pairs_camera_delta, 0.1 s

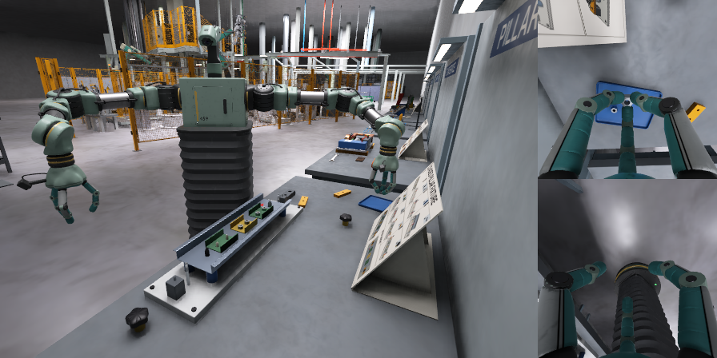R -583 101 781, 0 94 33, -30 -32 90, 69, tips 0 -42 147, 37 21 147, -37 21 146. L 455 46 1046, -1 94 33, -100 -2 3, 11, tips 0 13 146, 12 -7 146, -12 -7 146. Base. Camera 492, 1 -94 -33

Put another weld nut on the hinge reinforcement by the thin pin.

R: position x=+1 y=+0 z=+0 rotation rx=+0.1 ry=+0.0 rz=-0.1 grip=+1 thumb thumb_x=+0 thumb_y=+0 thumb_z=+0 index index_x=+0 index_y=+0 index_z=+0 middle middle_x=+0 middle_y=+0 middle_z=+0 | L: position x=-71 y=-3 z=-44 rotation rx=+0.1 ry=-13.8 rz=-4.8 grip=-11 thumb thumb_x=+0 thumb_y=-11 thumb_z=-5 index index_x=-13 index_y=+8 index_z=-8 middle middle_x=+14 middle_y=+8 middle_z=-8 | base forward=+0 left=+0 turn_left=+0.0
